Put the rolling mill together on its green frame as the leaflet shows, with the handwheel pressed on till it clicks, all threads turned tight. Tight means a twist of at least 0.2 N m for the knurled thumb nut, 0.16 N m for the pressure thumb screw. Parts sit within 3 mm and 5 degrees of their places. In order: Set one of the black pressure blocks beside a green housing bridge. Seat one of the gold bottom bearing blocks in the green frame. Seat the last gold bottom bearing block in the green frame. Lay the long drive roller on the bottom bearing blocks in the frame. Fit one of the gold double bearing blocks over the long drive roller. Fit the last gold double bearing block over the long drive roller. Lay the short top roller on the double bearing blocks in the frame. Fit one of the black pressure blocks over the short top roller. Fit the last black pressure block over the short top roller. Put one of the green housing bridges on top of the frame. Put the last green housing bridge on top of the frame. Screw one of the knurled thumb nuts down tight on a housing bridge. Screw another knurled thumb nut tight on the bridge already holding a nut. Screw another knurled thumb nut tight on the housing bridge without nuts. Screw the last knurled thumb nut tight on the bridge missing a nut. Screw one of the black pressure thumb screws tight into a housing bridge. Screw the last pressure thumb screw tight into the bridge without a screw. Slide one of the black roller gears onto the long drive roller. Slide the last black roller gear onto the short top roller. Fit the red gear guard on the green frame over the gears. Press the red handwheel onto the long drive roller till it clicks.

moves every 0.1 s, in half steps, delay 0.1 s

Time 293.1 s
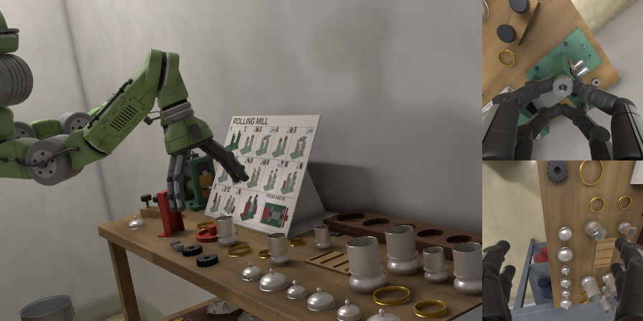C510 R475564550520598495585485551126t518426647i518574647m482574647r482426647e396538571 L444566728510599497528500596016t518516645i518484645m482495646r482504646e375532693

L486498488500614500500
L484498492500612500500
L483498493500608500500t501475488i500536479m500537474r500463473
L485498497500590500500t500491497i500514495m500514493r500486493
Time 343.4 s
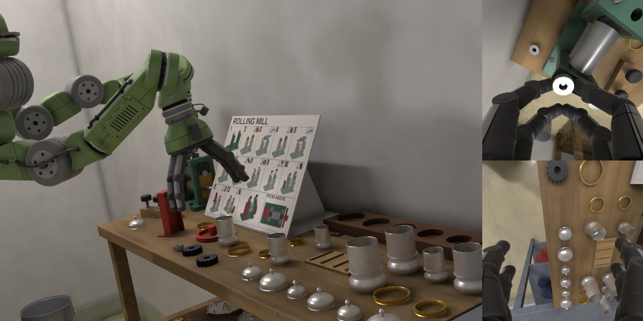C510 R475564550520598495585485551126t518426647i518574647m482574647r482426647e396538571 L447566739491599506449500414018t518517646i518484646m482495646r482505645e385507698

L497498498498502499500
Re503498499 L499498502498520499500r500458465e503522502
L502498504500544500500
L505496506500574500500
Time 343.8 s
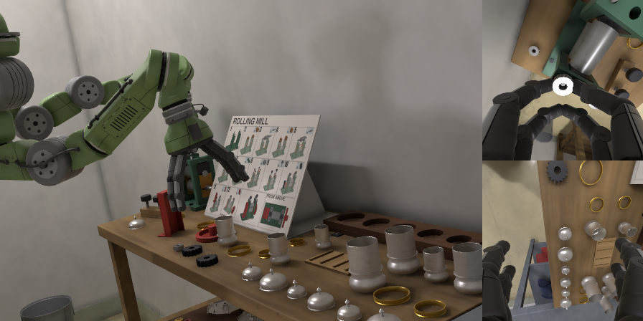C510 R475564550520598494585486551126t518426647i518574647m482574647r482426647e396538571 L447566739491599505444500417016t518516645i518484646m482496645r482504645e385509698

L510498507500600500500
L511498505500612500500
L512498501500616500500
L511498498498616499500
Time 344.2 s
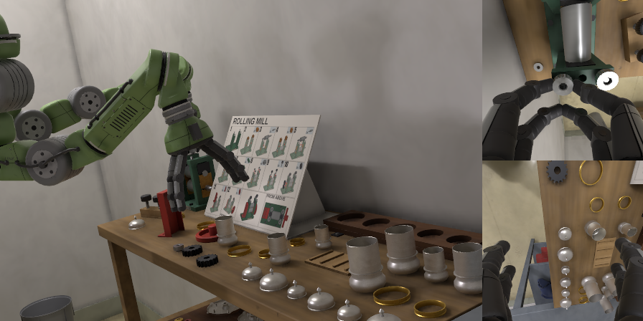C510 R475564550520598494585485551126t518426647i518574647m482574647r482426647e396538571 L450566741496599510405500470016t518516645i518484646m482496645r482504645e385516697

L511498495498616499500
L510498492500616500500
L508498488500618500500
L505498486500618500500
